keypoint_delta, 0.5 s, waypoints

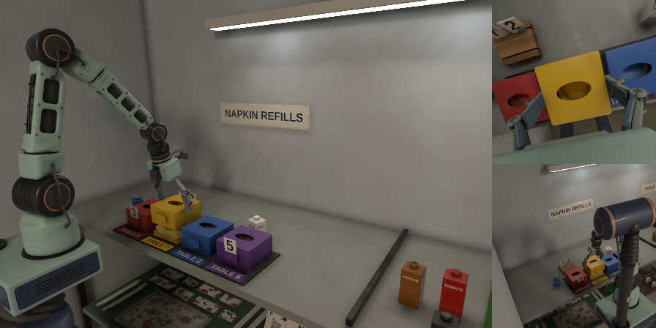R -262 455 1122, 13 98 17, 80 -1 -60, 124. Base. Camera 562, -1 27 96, 100 3 0

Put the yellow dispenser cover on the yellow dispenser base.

R499508500504500497497500503 B500500500
